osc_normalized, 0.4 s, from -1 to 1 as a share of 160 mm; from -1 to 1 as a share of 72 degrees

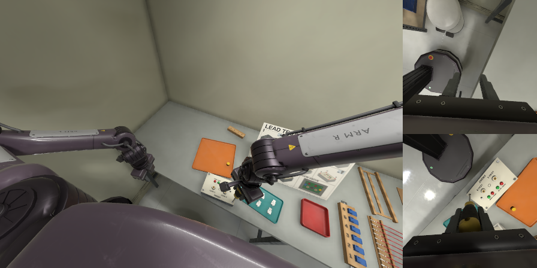R 326 -57 202, -1 1 -100, 74 68 0, 33. L 291 366 103, 0 0 -100, 99 12 0, 42. Base. Head 20 50. Camera 126 30 756, 60 22 -77, 34 -94 0

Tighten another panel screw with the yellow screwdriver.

[-0.004, 0.000, -0.004, -0.006, 0.002, -0.590, 0.99, 0.000, 0.000, 0.000, 0.000, 0.000, 0.000, 0.23, 0.000, 0.000, 0.000, 0.000, 0.000]
